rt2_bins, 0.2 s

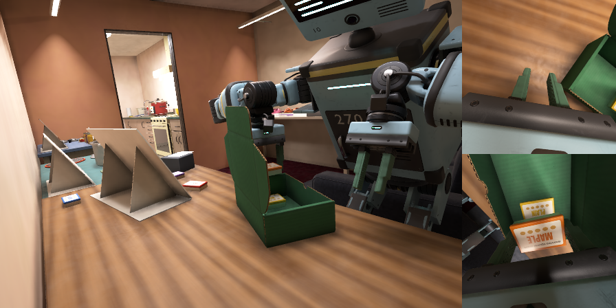R 441 -109 114, -1 -1 -100, 95 -32 0, 79. L 452 190 132, 50 3 -87, 4 -100 -1, 30. Base. Camera 930 436 321, -55 -81 -21, -81 58 -11

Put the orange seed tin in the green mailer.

0 141 159 128 129 128 121 95 128 128 128 128 128 128 185 128 128 128
